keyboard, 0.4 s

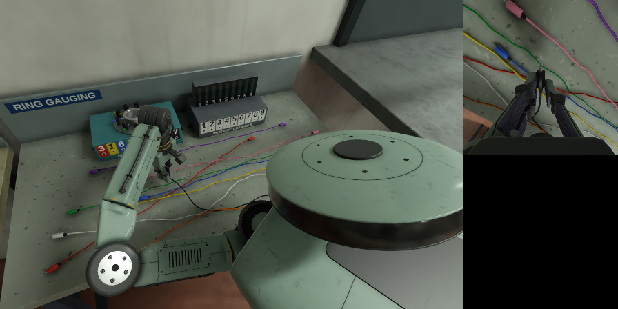R -165 710 501, 0 100 -1, 47 1 88, 13. Base. Camera 792, 6 76 65, 100 -8 0

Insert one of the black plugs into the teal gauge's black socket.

> d17 r3 w100 e29 x13
